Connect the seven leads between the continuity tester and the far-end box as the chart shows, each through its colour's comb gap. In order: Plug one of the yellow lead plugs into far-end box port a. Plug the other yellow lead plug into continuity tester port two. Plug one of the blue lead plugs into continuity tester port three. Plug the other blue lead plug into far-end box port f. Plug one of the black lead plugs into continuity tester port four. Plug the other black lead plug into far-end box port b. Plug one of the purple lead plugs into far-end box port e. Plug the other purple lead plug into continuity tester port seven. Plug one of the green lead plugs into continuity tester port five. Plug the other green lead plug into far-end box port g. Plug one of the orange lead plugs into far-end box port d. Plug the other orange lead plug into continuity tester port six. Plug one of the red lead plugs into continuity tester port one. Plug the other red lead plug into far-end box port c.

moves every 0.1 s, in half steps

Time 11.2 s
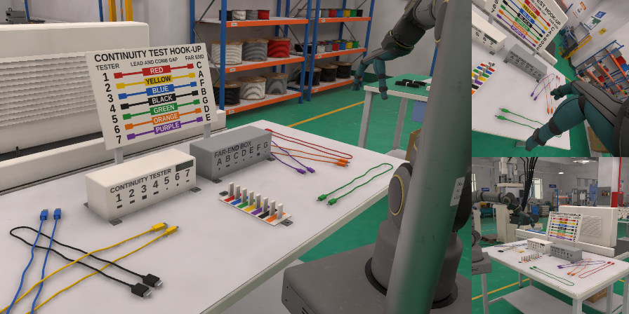C522 R583549496500600500456500590081t513490603i518589604m503590605e583504397

hold
R501500501m500499500
Ri498500500m500484499
Ri496500500m500463488
Ri496500500m501453468
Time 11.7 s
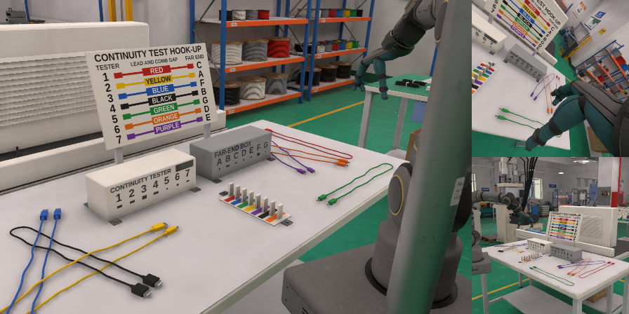C522 R583549496500600500456500590073t513490603i515589604m503562599e583504397

Ri497500500m502465463
hold
hold
Rm500499494
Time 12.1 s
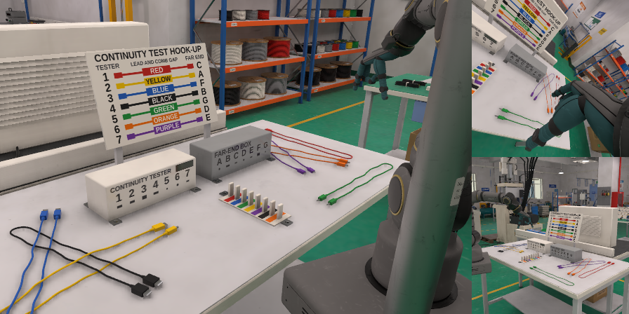C522 R583549496500600500456500590061t513490603i513589604m505536566e583504397

Rm500500496
Rm500500497 B501503505
B503511517
B506523535
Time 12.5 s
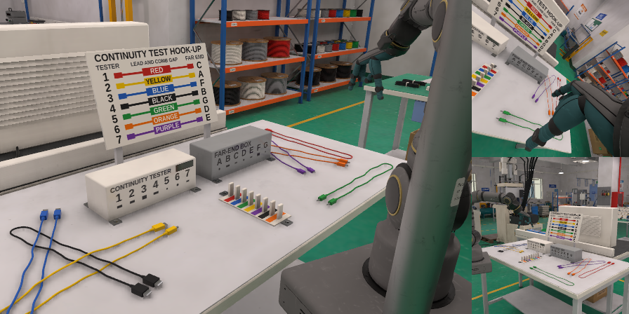C522 R578549496500600500454500589061t513489603i513589604m505536563e581504397

B509534552
B511542564
B511546571
B511548573
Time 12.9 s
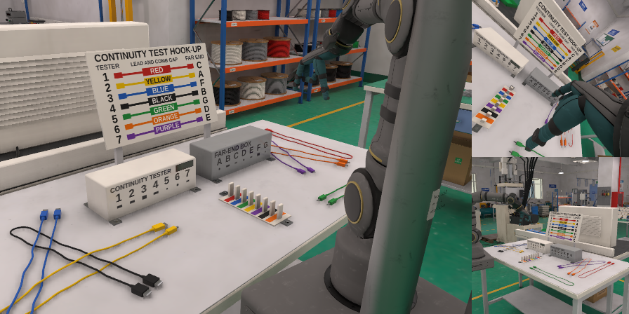C522 R542550488500600500439500579061t513489603i513589604m505536563e564504392

B511546570
B510540562
B508530548
B505519531
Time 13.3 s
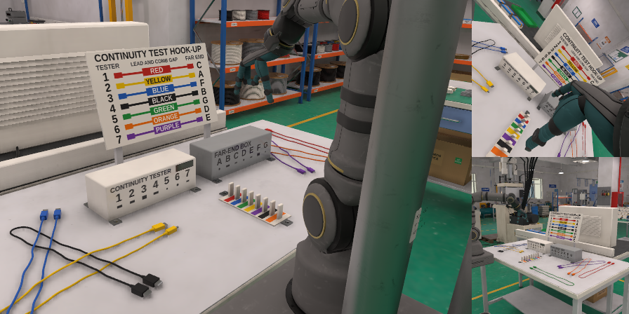C522 R511549475500600500427500568061t513489603i513589604m505536563e547504384

hold
hold
hold
R499500501
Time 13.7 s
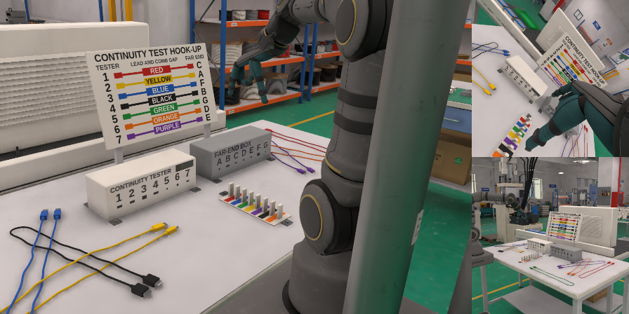C522 R510549475500600500426500568061t513489603i513589604m505536563e545504382

hold
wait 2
R499500501
R483500502501498504500
R450502505505496512500
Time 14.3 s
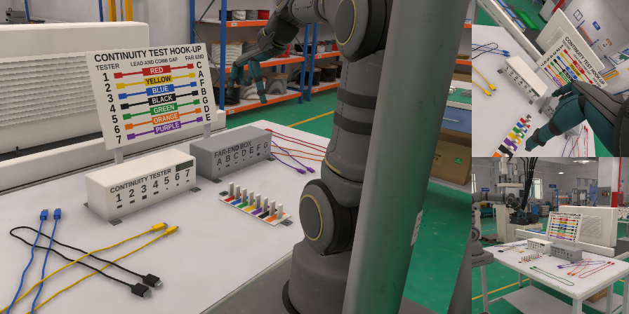C522 R509549475499600500426499567061t513489603i513589604m505536563e545504383

R405506511509496524500
R359512515511500539500
R324520515509508551500
R301528508504520561500
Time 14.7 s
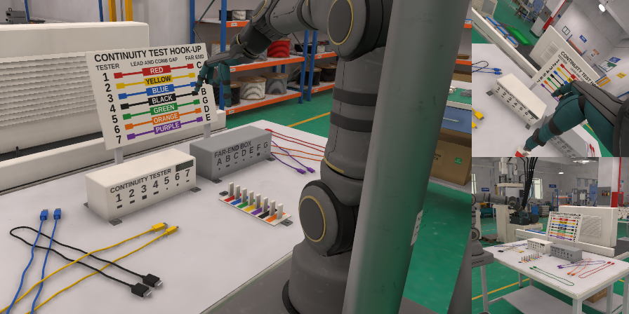C522 R487551477480598506428481567061t513489603i513589604m505536563e544504385

R296540497497532565500
R310558485487546563500
R340582470479560554500
R380610455469570540500
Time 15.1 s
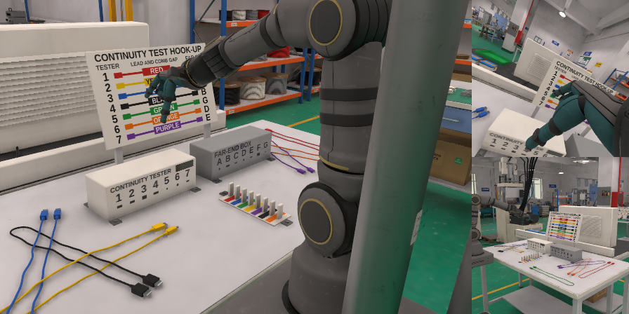C522 R457560475451587508455466583061t513489603i513589604m505536563e539505391

R426636446461578522500e462508532
R470650443454582509500
R508652444453582499500
R532640443457574491500
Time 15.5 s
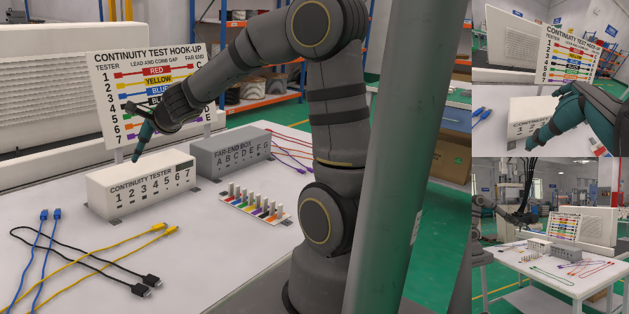C522 R451582467449585510497487599061t513489603i513589604m505536563e533506396

R539616445467562487500
R536584453475544488500e481510523
R524550470485528489500
R513526485
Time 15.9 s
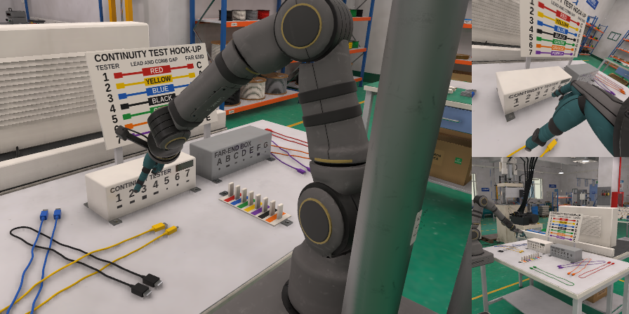C522 R456595460456589510520499598061t513489603i513589604m505536563e529508399

hold
hold
hold
hold
R501502499500516500500t500505501i500496501
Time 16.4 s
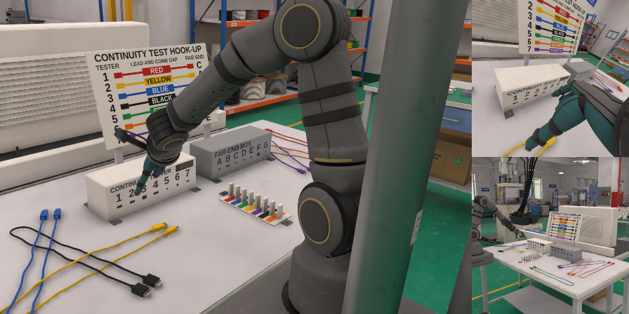C522 R457596459458590510522500598060t513490603i513589604m505536563e529508400

R504506496500532500500t500510501i500490501
R508512490500554500500t500512501i500488501
R509518489500568500500t500513500i500487500
R510520488500578500500t500512500i500487500
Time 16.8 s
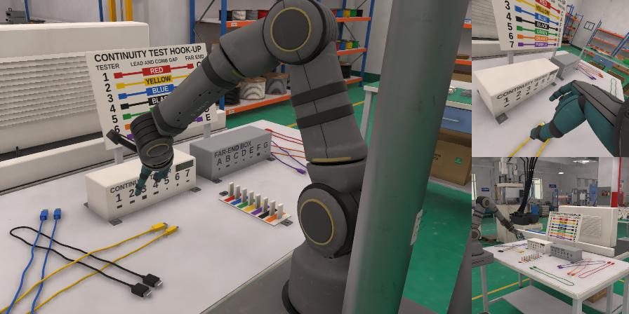C522 R458598458462590521548500588038t513504605i513573605m505536563e525510402

R509522486500582500500t500512500i500487500
R509520486500582500500t500513500i500488500
R509520486500582500500t500511500i500489500
R508520488501582499500t500509500i500495500
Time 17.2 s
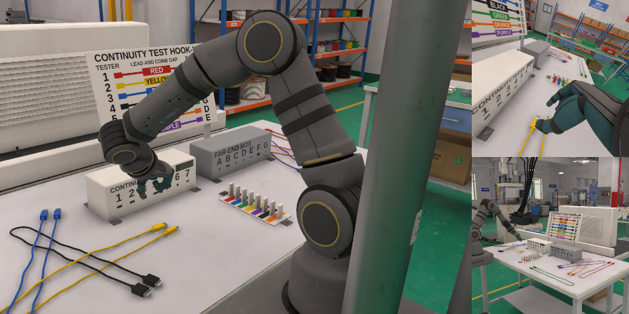C522 R460601457474590535581501558017t513518605i513559605m505536563e516515407

R508522488501582499500t500502500i500495500
R508522488500582497500t500503500
R509522489499582499500t500503499i500495499
R508520490500582500500t501513496i502487496m500500498
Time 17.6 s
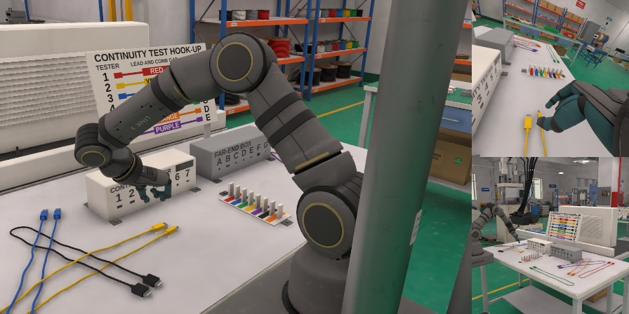C522 R462605455492590543598500518010t513523604i513554605m505536563e507523412

R508520490500582500500t500502500i500498500m500501500
R508520490500582500500t500507498i500494498m500500499
R509520492500582500500t499495502i498507502m500500501
R509522492500582500500
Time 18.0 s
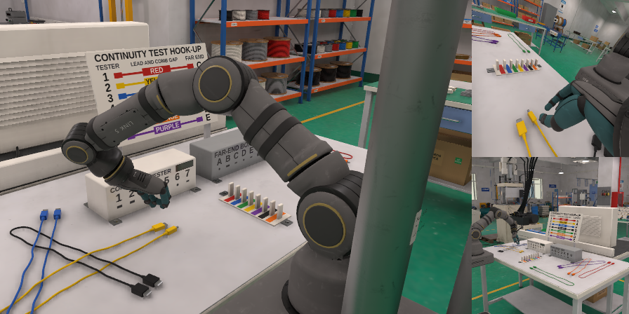C522 R463608453512590542596500473005t513526604i513551604m505536562e500533416

R510520493500580500500
R507518493500568500500
R506512495500554500500i500501500
R504508499500534500500
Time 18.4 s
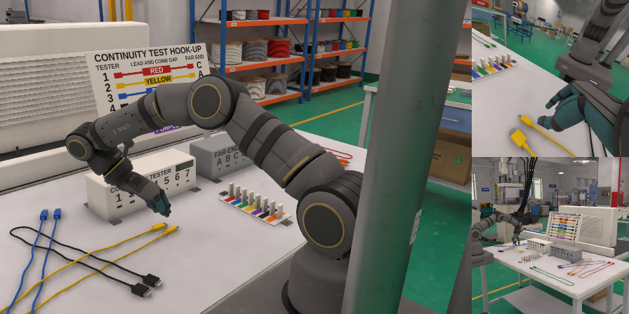C522 R465611452526590535580500440010t512523605i513555605m505537563e497541420

hold
hold
hold
hold
R505512509t500498500i500502500
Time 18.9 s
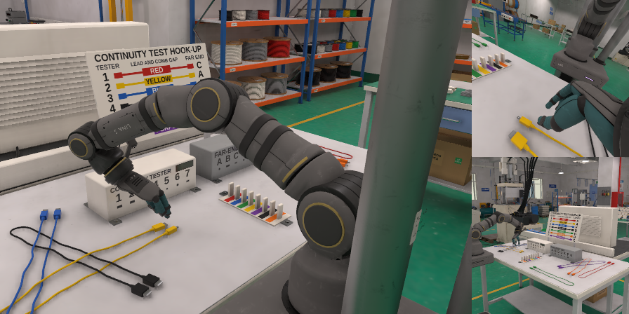C522 R465611452528590534577500436011t512523605i513555605m505537563e497543421

R509526516
R516544526
R520552531
R517552525
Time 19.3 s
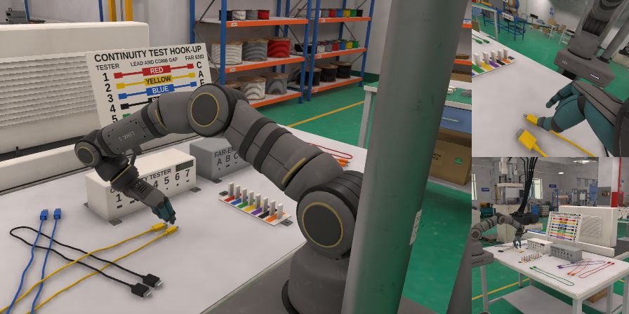C522 R467616455528590534577500436013t512521605i513557605m505537563e497545423

R511544517
R505528509499500501500
hold
hold
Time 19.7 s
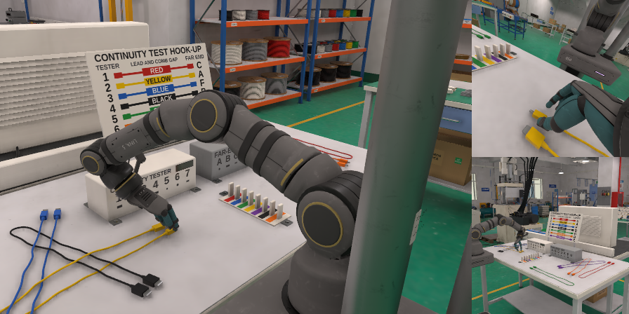C522 R468622457528590533577500437013t512521605i513557605m505537563e497548425

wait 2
R500502500
R501506501
R501510501
R501512501
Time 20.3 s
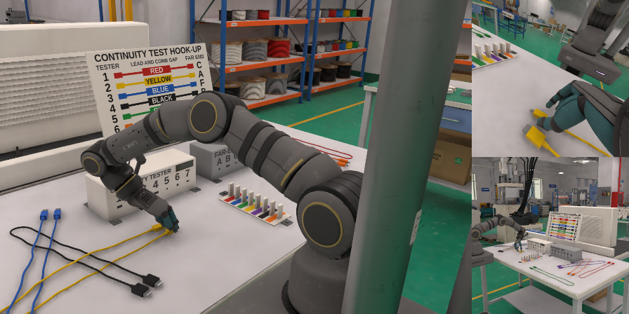C522 R468623457527590533577500437013t512521605i513557605m505537563e497549425

R500512500
R500512500
R500512500
R501512501
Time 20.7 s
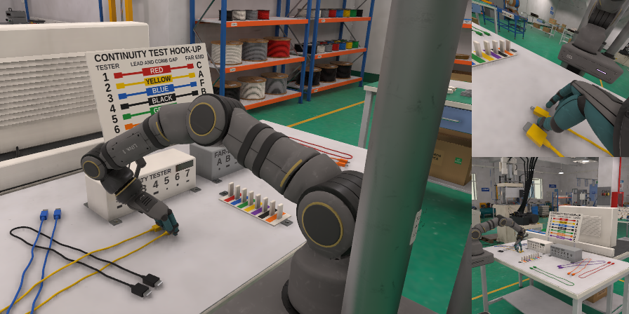C522 R468625457527590533577500436013t512521605i513557605m505537563e496550425

R501512501
R501512501
R501498501
hold
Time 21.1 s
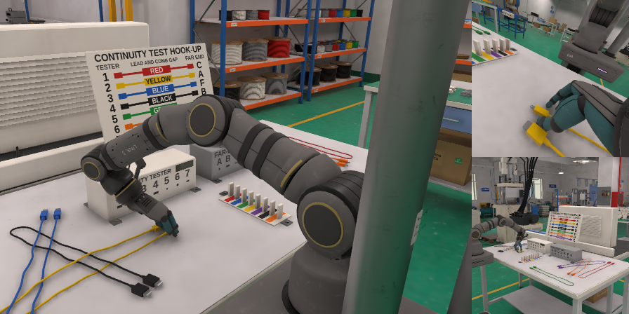C522 R468626457527590534577501437013t513521605i513557605m505537563e496550425

hold
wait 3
R501502499
R501506499
R501508499501500499500
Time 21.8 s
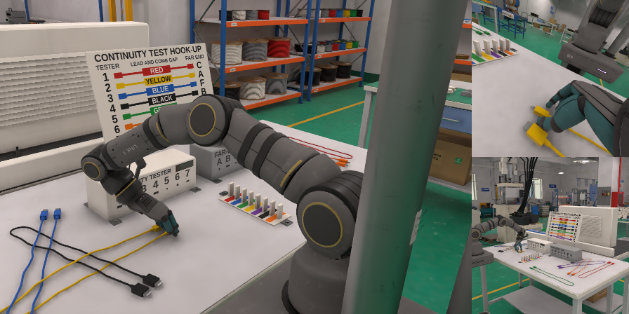C522 R468626457527590533577500436013t513521605i513557605m505537563e496550425

R501500501500500500500
R501498501t499501500
hold
hold
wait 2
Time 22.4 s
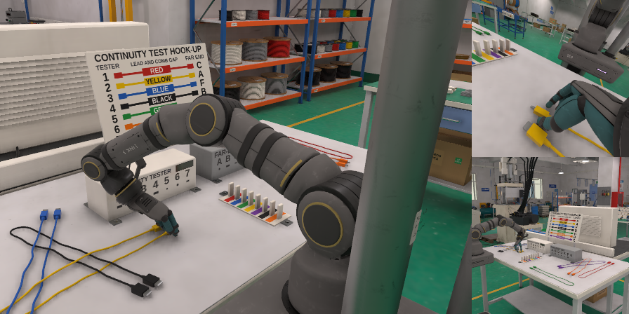C522 R468625457527590533577500437013t513521605i513557605m505537563e496550425

hold
R500504500
R501506501501498499500
R501510501
R501498501500500500500
Rt499499500
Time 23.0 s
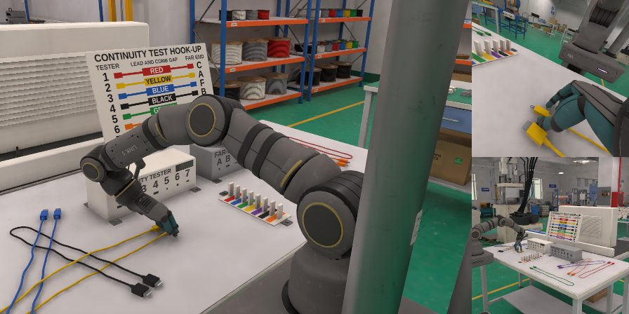C522 R468626457527590534578501437012t513522605i513557605m505537563e496550425

R501498501
hold
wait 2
Rt500504500i500497500
R501500501500500497500t500506500i500496500
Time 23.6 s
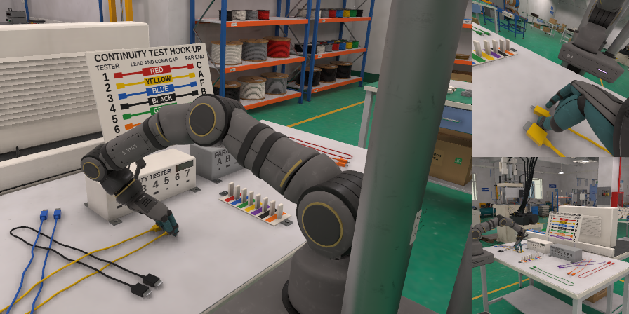C522 R468625457527590534577500437012t513522605i513556605m505537563e496550425

Ri500495500
Rt500505500i500495500
Rt500505500i500495500
Rt500505500i501495500
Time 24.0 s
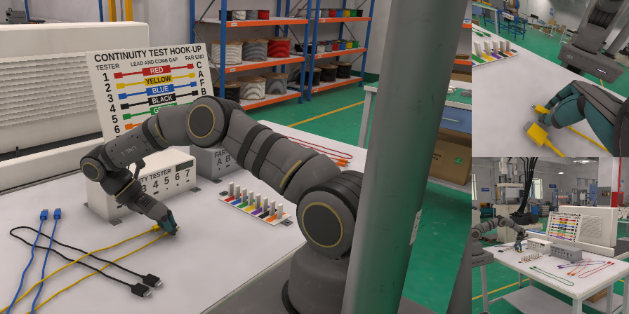C522 R468625457528590534577499437003t513528605i513550606m505537562e496551425

Rt500502500
Rt500510497i501491497m500500499
Rt501518493i503483493m500500497
Rt501519492i503483492
Rt501511496i502490496m500500497
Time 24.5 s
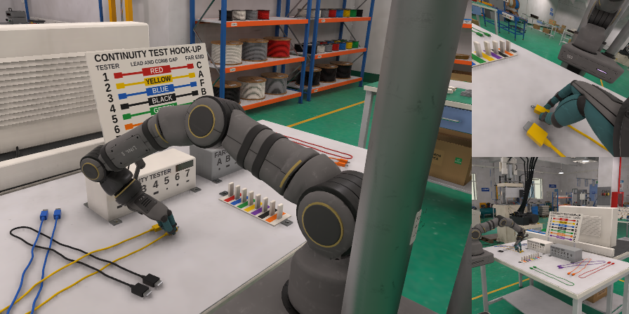C522 R468625457528590534577499437000t513530605i514549606m505537561e496551425

Rt501509497i501491497m500500497
hold
Ri501490496m500500497
hold
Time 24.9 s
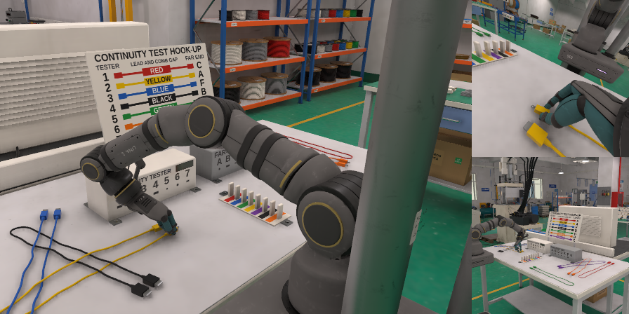C522 R468626457528590534577499437001t513530604i514549606m505537557e496551425

hold
R500480500m500500498
R500460500
R504436502
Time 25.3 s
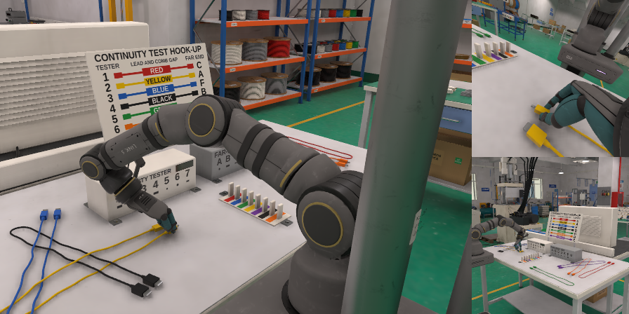C522 R468623457528590534577499437001t513530604i514549605m505537555e496550425

R512422508m500501498
R536428521
R562442535500502500500
R592466554500504500500
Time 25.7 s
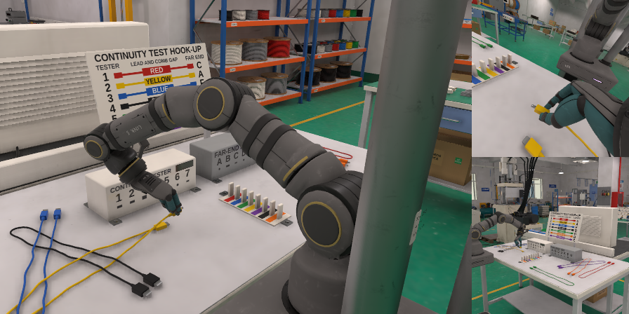C522 R472613459528590534577500437001t513530604i514549605m505538553e500542425

R615482566501506499500
R627492574501506499500
R633496577500506497500
R630498579500506497500t502511496
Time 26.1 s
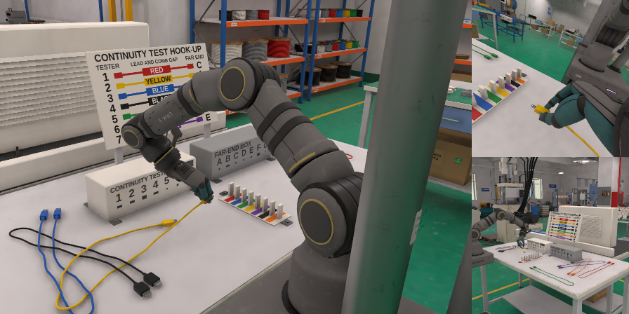C522 R490610470529589534575500434001t513530604i514549605m505538553e510534428

R627500582t502509497i501491497
R618502587500504500500
R609504593
R601506595
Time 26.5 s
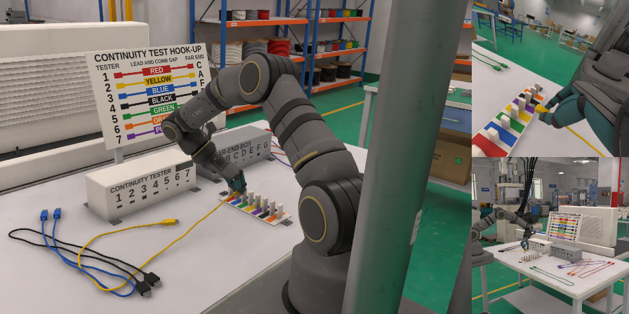C522 R509611483531589532574499432002t514530604i513549605m505538553e519533432

R591510593
R576524580501500499500
R561540564t501512496i502488496
R547554549501494499500t501514495i502486495
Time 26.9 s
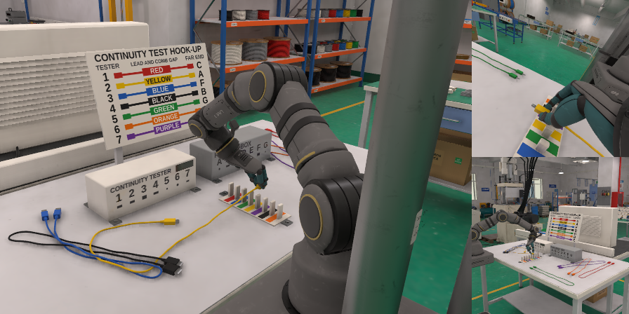C522 R522614496531589532573499432001t514530604i513549605m505538553e523538437

R538556541500486500500t502516494i503484494
R535540541500468500500t501514495i502487495
R531520545500448500500t502516494i503485494
R516500545500430500500t502518493i503482492
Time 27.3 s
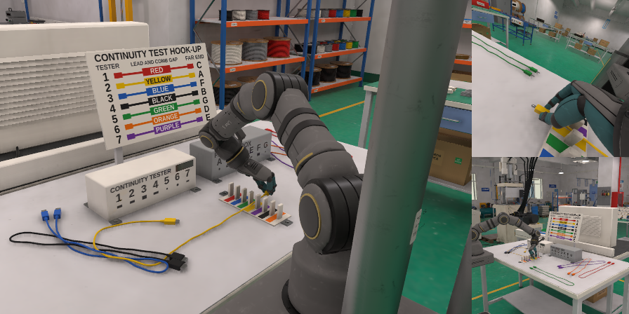C522 R527621502528589535579499439001t514530604i513549605m505538553e524541440

R495492539500420500500t502520492i503481491
R476490533500416500500t502521491i503480490
R465490530500416500500
R461490528500416500500t502518493i501483493
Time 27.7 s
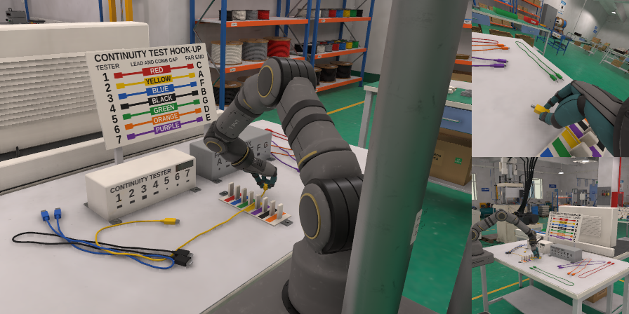C522 R526620509509589544598499482001t513530604i515548605m505538553e526534436

R459490529500414500500t502511496i501489496
R459490529500414500500t502514495i502487495
R460490531499414499500t502516494i503485494
R459490532500416500500t502518493i503483493
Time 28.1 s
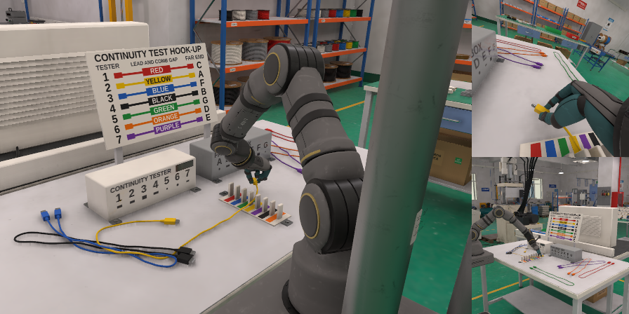C522 R520619514492590544597498522001t514530604i514549605m505538553e529528432

R457492536500418500500t502520492i503480491
R447496546500428500500t502521491i501479490
R441502554500444500500t503520491
R444506551500464500500
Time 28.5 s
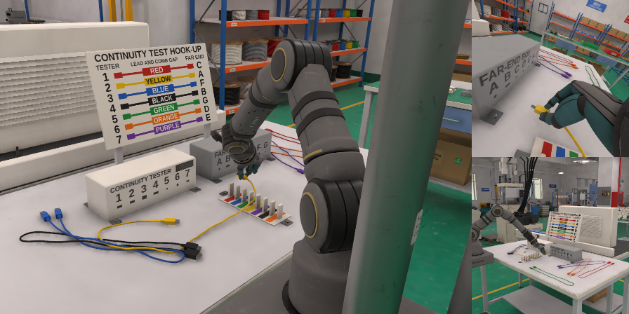C522 R512618519475590536579498561000t513530604i514549605m505538553e531527432

R453508543
R470506527
hold
Rt503517493i503483492
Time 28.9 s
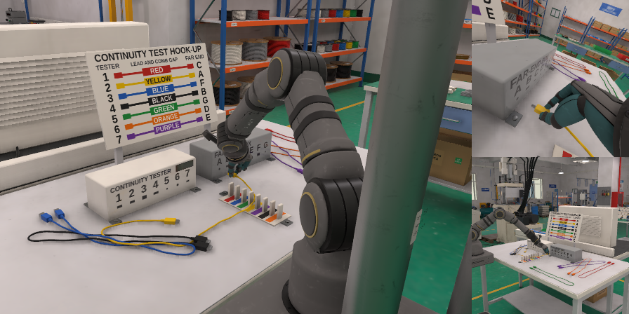C522 R505619526471590533572498569000t514530604i514549605m505538553e530531435

Rt502511497i501489496
Rt502509497i501491497
hold
hold
